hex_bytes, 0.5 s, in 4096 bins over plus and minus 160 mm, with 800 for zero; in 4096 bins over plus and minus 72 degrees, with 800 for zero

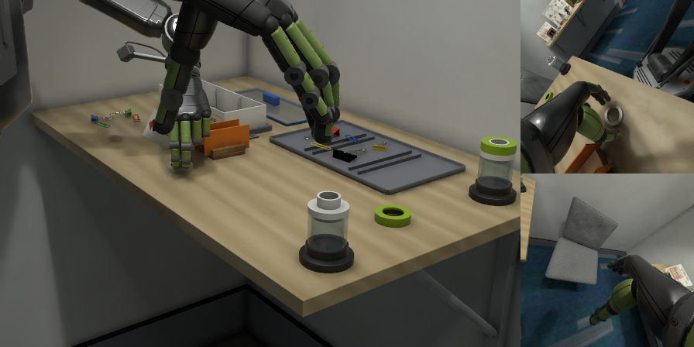R -14 165 528, 0 100 0, 100 0 -1, 96, tips 15 -12 123, 21 106 124, 4 106 125, -13 107 122, -28 104 102. L -144 452 1239, 0 100 0, -16 0 99, 58, tips 15 -10 124, 24 -84 125, 6 -83 125, -10 -40 66, -22 -39 59. Base. Camera 481, 0 37 93, 100 0 0

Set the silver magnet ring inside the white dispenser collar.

7FC7FE8008008008000008008008008008008008008008008008008008008008007FA7FE8B280080080090780279A7FF7FA8767FB8028687F28017FF80F800800800800800800
